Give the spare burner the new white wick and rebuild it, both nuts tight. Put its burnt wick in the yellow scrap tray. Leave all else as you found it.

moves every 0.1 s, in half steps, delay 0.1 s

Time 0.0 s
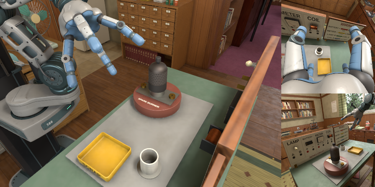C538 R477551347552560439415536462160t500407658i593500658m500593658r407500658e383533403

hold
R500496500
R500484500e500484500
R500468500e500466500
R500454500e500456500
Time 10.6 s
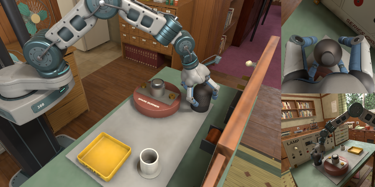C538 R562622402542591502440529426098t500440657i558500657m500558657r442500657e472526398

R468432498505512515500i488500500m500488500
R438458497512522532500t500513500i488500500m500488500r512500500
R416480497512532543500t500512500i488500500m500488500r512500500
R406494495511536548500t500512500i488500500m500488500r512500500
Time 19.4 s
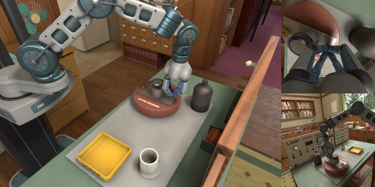C538 R531619401493600504563507422007t500485658i513500658m500511656r487500657e470525392

R500516500510380497500
R498514501509378496500t500501500m500504503
R498514501509378496500t500499500i499500500
R498516501509378496500m500505503
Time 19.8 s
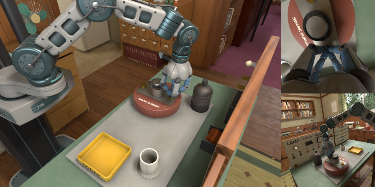C538 R531619401494600505600506499004t500488657i514500658m500511657r488500657e470526389

R498516501508378498500
R496514500507378496500m500506504
R497514499507378496500t500500501m500507504
R496514497507380496500i498500499
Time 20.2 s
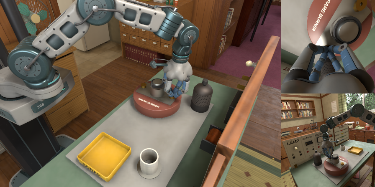C538 R531619401494600505564500577004t500488657i514500658m500510657r486500658e469528387

R497514499507380496500i499500499m500507503
R497516499507378496500m500507503
R497516499507378496500i499500500m500507503e501526488
R497514499507386496500t500497502
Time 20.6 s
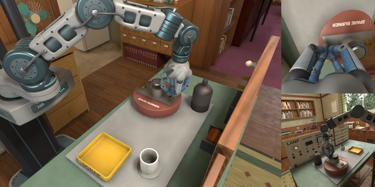C538 R531619401494600505481494598004t500490656i514500657m500512658r486500658e469530385

R497514499506428499500t500496502
R497514499503472501500m500501500
Rt500495502m500497498
Rt500495503m500496498
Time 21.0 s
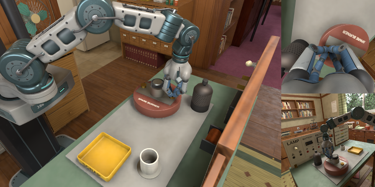C538 R531619401493600505442492581008t500489656i513500657m500517660r486500658e469533383

R499512498t500494503m500497498
R499500498m500498499
R499490498498506501500
R499488498496548502500t500494503
R498492501494592505500t500501500
